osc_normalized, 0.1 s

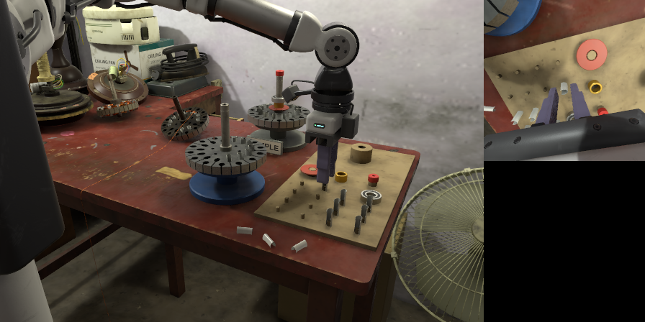R 664 -271 44, 0 0 -100, 98 -22 0, 22. Base. Camera 9 -319 354, 87 28 -41, 30 -95 -1

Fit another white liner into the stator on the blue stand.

[-0.001, 0.001, -0.004, 0.000, 0.000, 0.000, 0.85, 0.000, 0.000, 0.000]
